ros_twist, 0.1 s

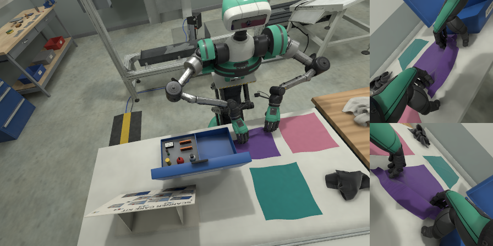R 433 -81 875, 1 -1 -100, 95 30 1, 60, tips 15 9 124, 21 84 125, 4 84 125, -13 84 122, -27 87 109. L 395 88 875, 2 -1 -100, -91 40 -2, 45, tips 15 -17 124, 21 -77 125, 4 -77 125, -13 -77 122, -27 -79 109. Base. Camera 974 -364 1781, -62 -4 -78, 12 98 -14

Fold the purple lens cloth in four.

right_twist: {linear: {x: 0.001, y: 0.000, z: 0.059}, angular: {x: 0.00, y: 0.00, z: 0.00}}
right_gripper: {position: 0.060}
right_thumb: {thumb_x: 0.000, thumb_y: 0.000, thumb_z: 0.000}
right_index: {index_x: 0.000, index_y: 0.000, index_z: 0.000}
right_middle: {middle_x: 0.000, middle_y: 0.000, middle_z: 0.000}
right_ring: {ring_x: 0.000, ring_y: 0.000, ring_z: 0.000}
right_little: {little_x: 0.000, little_y: 0.000, little_z: 0.000}
left_twist: {linear: {x: 0.001, y: 0.000, z: 0.058}, angular: {x: 0.00, y: 0.00, z: 0.00}}
left_gripper: {position: 0.045}
left_thumb: {thumb_x: 0.000, thumb_y: 0.000, thumb_z: 0.000}
left_index: {index_x: 0.000, index_y: 0.000, index_z: 0.000}
left_middle: {middle_x: 0.000, middle_y: 0.000, middle_z: 0.000}
left_ring: {ring_x: 0.000, ring_y: 0.000, ring_z: 0.000}
left_little: {little_x: 0.000, little_y: 0.000, little_z: 0.000}
cmd_vel: {linear: {x: 0.000, y: 0.000}, angular: {z: 0.00}}
